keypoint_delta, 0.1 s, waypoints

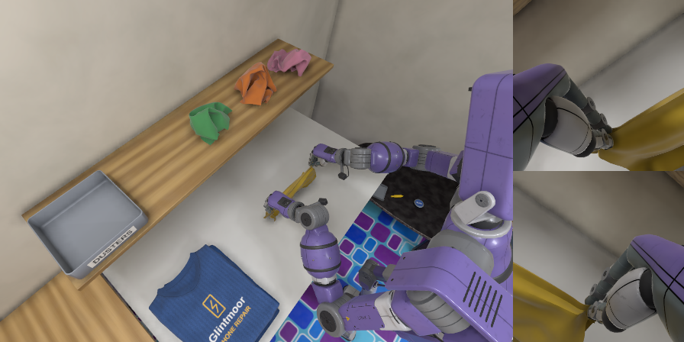R 235 916 650, -21 96 18, -73 -28 63, 0, tips 15 43 123, 22 53 126, 5 41 121, -12 47 122. L 68 917 453, -21 96 18, 73 28 -63, 0, tips 18 -41 125, 22 -52 126, 4 -49 125, -13 -47 122. Base. Camera 1826, 0 83 56, 100 0 0

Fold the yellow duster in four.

R510519490513502492506502498t507537477i496472485m501495497 L511520492507501491507503491t504456473i496530484m502511493r500500500 B499500500
